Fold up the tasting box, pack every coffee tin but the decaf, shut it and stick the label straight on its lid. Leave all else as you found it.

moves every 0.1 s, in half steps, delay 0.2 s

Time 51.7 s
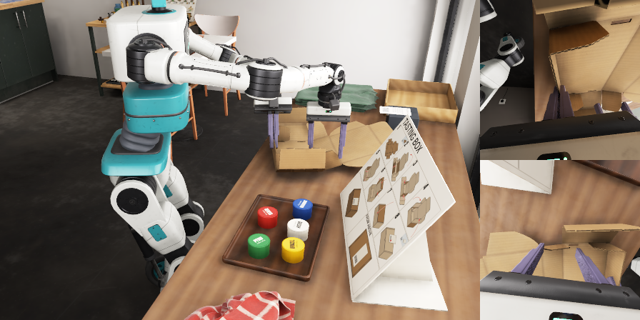C528 R565658552502600500401502515081e513579497 L527664576500579439600501502003e484612679

R456490508501490504500
R454496506501490504500
R453500505500488506500e495492486
R452506501498488504500
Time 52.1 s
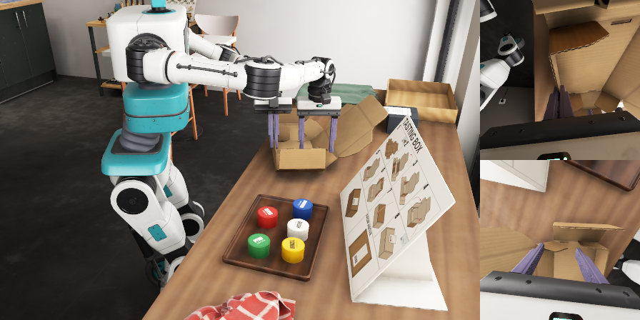C528 R558655553502600500400502509081e513578494 L527664576500579439600501502003e484612679

R453512499498488504500
R455516498500490506500
R462518497501492504500
R472518496500492506500
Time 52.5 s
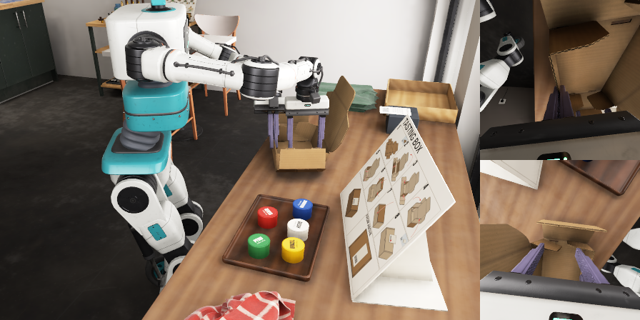C528 R548656553502600500400502500081e511577489 L527664576500579439600501502003e484611679

R483518496500494508500
R486522496
hold
R490520495498500507500
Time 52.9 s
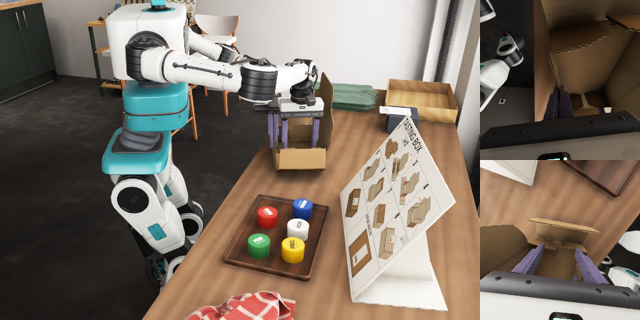C528 R545657553501600501400501497080e510578487 L527664576501579439600501502003e484611679

hold
hold
R492520497
hold
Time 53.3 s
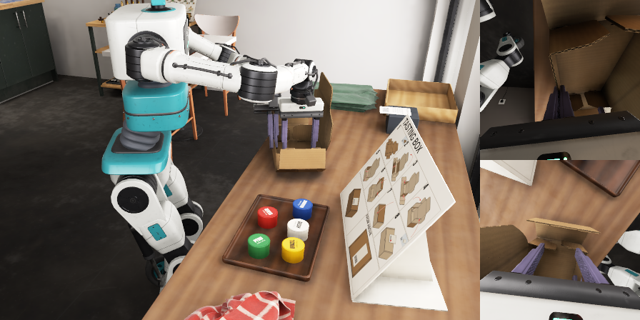C528 R545657553501600501400501497080e510578487 L527664576501579439600501502003e484611679

hold
L504508499503496503521
L504502496
L504500496
L503494500
L500472521
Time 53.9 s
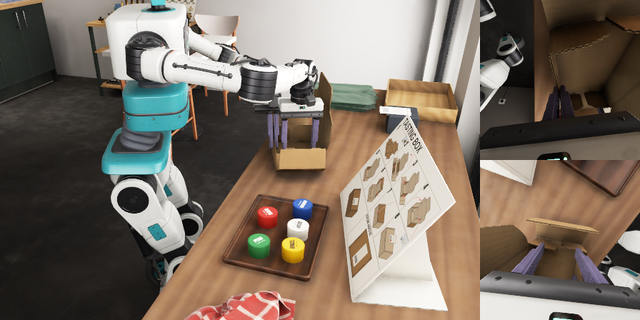C528 R545657553500600500400500497080e510578487 L527664576501579439600501503015e484611679

L502446541501502499506
L503432554503512492500
L503430557508526485513
L504434558514542474500
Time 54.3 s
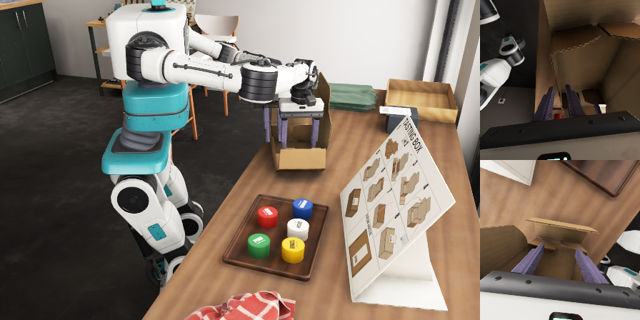C528 R545657553499600500400499497080e510578487 L527656582501580440600500502030e483606684

L509438557519556464509
L513448559522564464500
L517458560526566469506
L524474562530566473500
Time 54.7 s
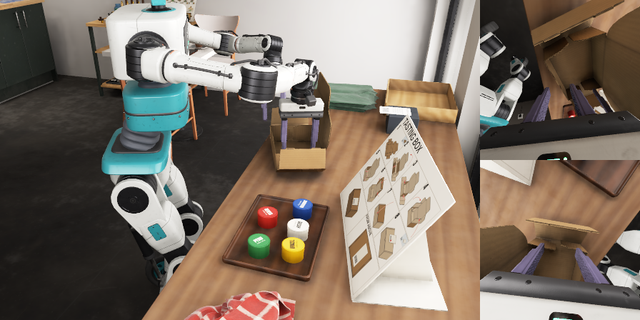C528 R545657553499600500400499497080e510578488 L528641595501586450592480467052e485596689

L527488562534566478505
L529494565535566479500e525456486
L531496569535566482500
L529498582540564488500
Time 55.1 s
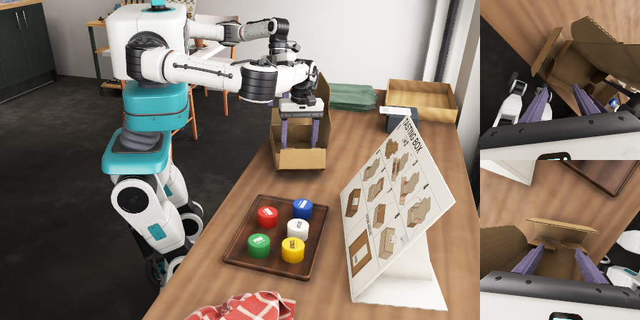C528 R545657553499600500400499497080e510578488 L533636607498595468564476427063e489589687

L524506592543560494500
L520526590540548499500
L515550576533534500500
L512572537517518498500
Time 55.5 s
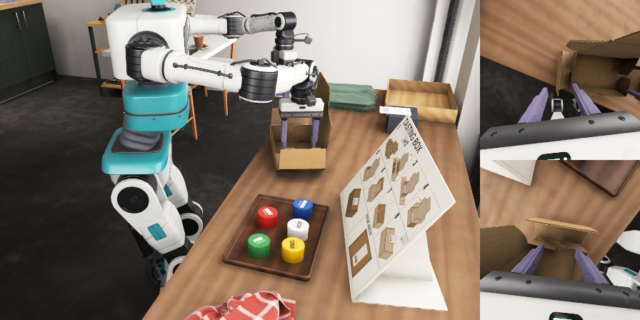C528 R545657553499600500400499497080e510578488 L538635625499600497519497402063e493581684

L510580493499506496500
L508556452482500495500
L505524428471500494500e493518504
L505510428466500496500
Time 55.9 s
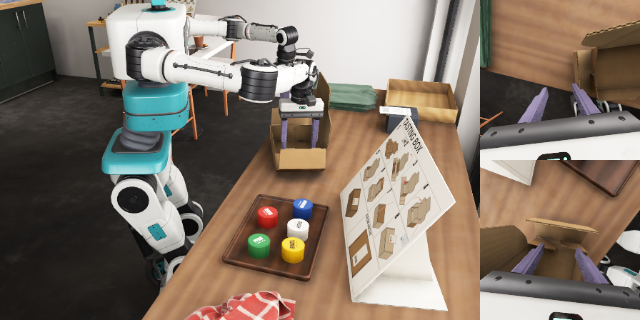C528 R545657553499600500400499497080e510578488 L541649634501599510503510401063e492586684

L504508439466500498500
L504508445468500497500
L505510446473500494500
L504514448476502495500
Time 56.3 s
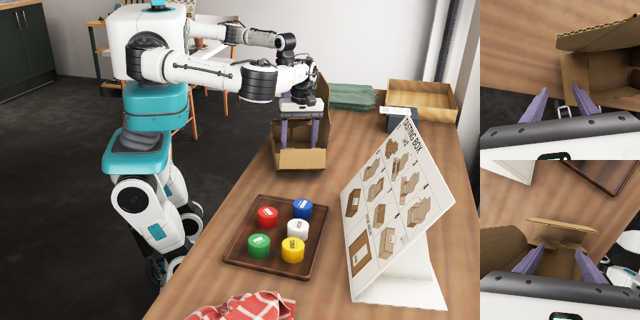C528 R545657553499600500400499497080e510578488 L541653618504599484503484401063e489591686

L504516451482502495500
L502522455490500495500
L502526458499500496500
L501530475519498497500
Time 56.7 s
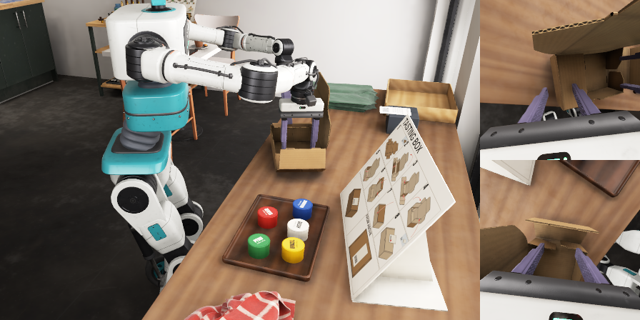C528 R545657553499600500400499497080e510578488 L542655608507595469501469405062e488595685

L502528490536496497491
L501526499540496496500
L501528507534496496481
L501526513524498497500
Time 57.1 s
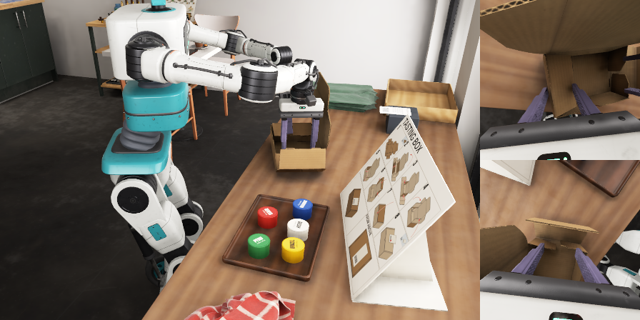C528 R545657553499600500400499497080e510578488 L542661602511598485502484401063e495596674

L501524513513500496491
L499522514504500496500
L499516520500500497460e491498519
L501508516500500497460
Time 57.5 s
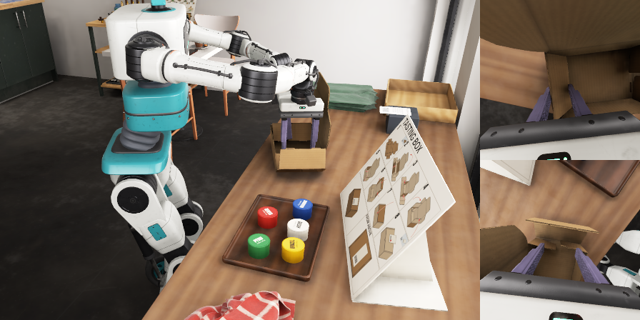C528 R545657553499600500400499497080e510578488 L542666605514599500503500400042e497597671

L503504506500500500490
L503504494500500500494
R496520496
L503502500500498500493
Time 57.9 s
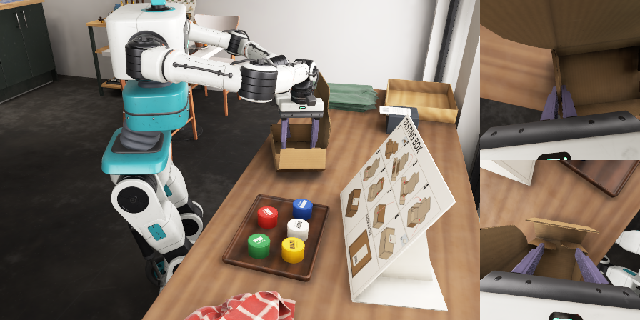C528 R545657553499600500400499497080e510578488 L542667608515599500502500400009e496596673

L503502500499498499495
R496520498
L503502500
hold
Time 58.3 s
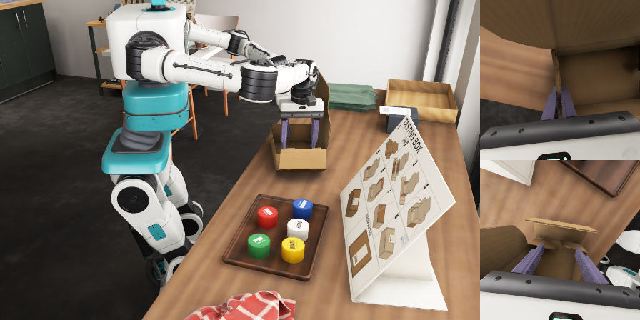C528 R545657553499600500400499497080e510578487 L542667608515599500502500400008e495596674

hold
hold
hold
hold
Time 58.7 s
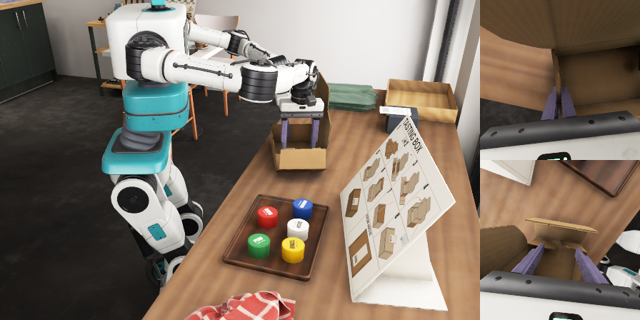C528 R545657553499600500400499497080e510578488 L542667608516599501502500400008e496596674

L503502500500496500540
L503502500500496500540
L503502500499498499540
L503502500499498499540
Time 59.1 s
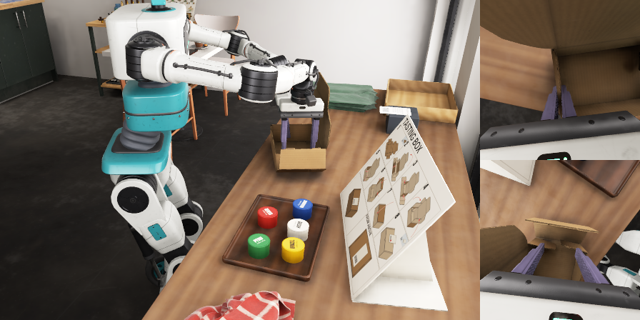C528 R545657553499600500400499497080e510578488 L542667608515599501502500400008e496596673

L503502500500496500540
L501502501500498500532
hold
hold
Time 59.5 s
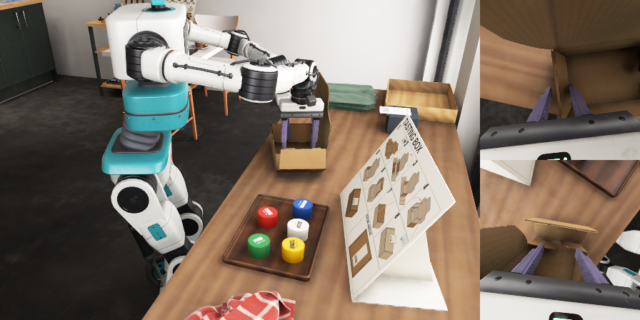C528 R545657553499600500400499497080e510578488 L542667608516599500503500400048e496596673

hold
hold
hold
hold
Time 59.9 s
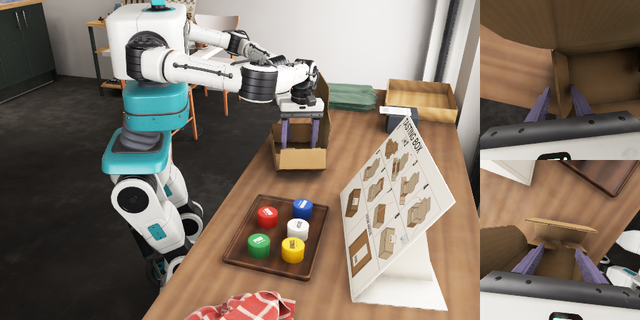C528 R545657553499600500400499497080e510578488 L542667608516599500503500400048e495596674

L505486490501518499500
L511460471503550494500
L514450471509570492500
L513466494519574491500
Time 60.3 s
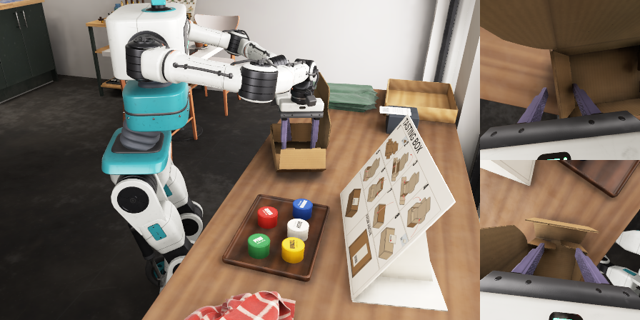C528 R545657553499600500400499497080e510578488 L542665607517599499493500400064e497594673

L512484511524570491500
L512494516526566490500e506474503
L510496517525556483500e503478506
L508494515522542477500e500482508
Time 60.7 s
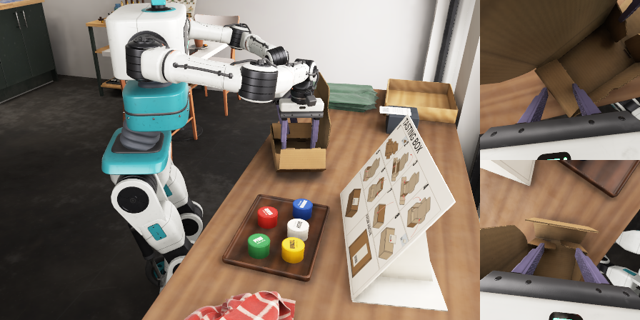C528 R545657553499600500400499497080e510578488 L545658605523597501448513416064e498589672

L504494510522534477500
L504498504524534481500
L503502500525536488500
L503506497521534497500
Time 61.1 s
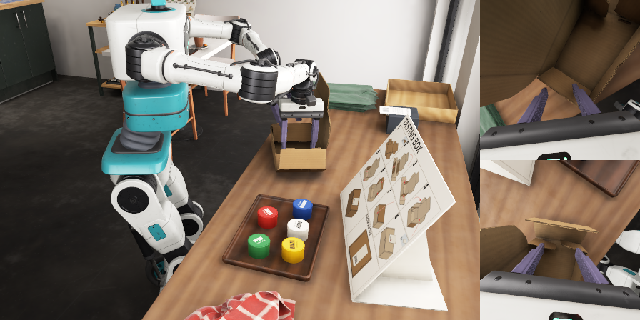C528 R545657553499600500400499497080e510578488 L546656607539592507426536443064e499585674

L503508500515524502500
hold
hold
L503506506501500501500
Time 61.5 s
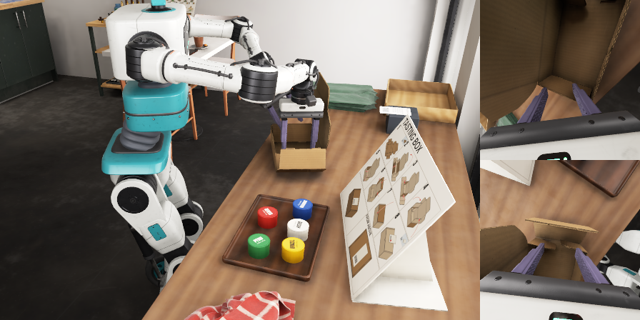C528 R545657553499600500400499497080e510578488 L546656606545589509417546468064e500583672

hold
hold
hold
hold
